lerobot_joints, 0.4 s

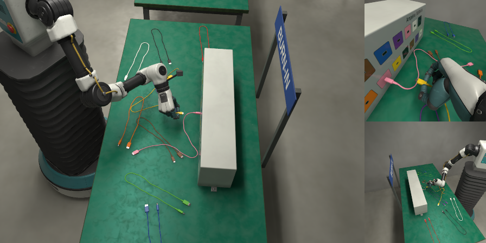R joints -18 37 92 -4 -95 161, 223 -590 54, 26 -40 -88, -83 -56 0, 2, tips 19 33 107, 19 55 109, 7 46 61, -10 43 55, -22 42 50. Torso joints 439. Base. Camera -530 -1156 1344, 47 34 -82, 62 -78 3
{"j1.pos": -18.2, "j2.pos": 37.2, "j3.pos": 91.8, "j4.pos": -3.9, "j5.pos": -94.9, "j6.pos": 161.4, "grip.pos": 2, "thumb_x.pos": 18.5, "thumb_y.pos": 33.2, "thumb_z.pos": 107.1, "index_x.pos": 19.3, "index_y.pos": 55.0, "index_z.pos": 109.0, "middle_x.pos": 6.6, "middle_y.pos": 45.5, "middle_z.pos": 61.4, "ring_x.pos": -10.4, "ring_y.pos": 43.4, "ring_z.pos": 54.8, "little_x.pos": -22.4, "little_y.pos": 42.5, "little_z.pos": 49.8, "t1.pos": 438.9, "forward.pos": 0.0, "left.pos": 0.0, "turn_left.pos": 0.0}

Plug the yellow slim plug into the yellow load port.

{"j1.pos": -17.0, "j2.pos": 42.7, "j3.pos": 81.2, "j4.pos": 1.5, "j5.pos": -84.8, "j6.pos": 159.7, "grip.pos": 0, "thumb_x.pos": 18.1, "thumb_y.pos": 42.1, "thumb_z.pos": 100.1, "index_x.pos": 21.5, "index_y.pos": 40.0, "index_z.pos": 99.0, "middle_x.pos": 6.6, "middle_y.pos": 45.5, "middle_z.pos": 62.4, "ring_x.pos": -10.4, "ring_y.pos": 43.4, "ring_z.pos": 55.8, "little_x.pos": -21.4, "little_y.pos": 42.5, "little_z.pos": 50.8, "t1.pos": 438.9, "forward.pos": 0.0, "left.pos": 0.0, "turn_left.pos": 0.0}
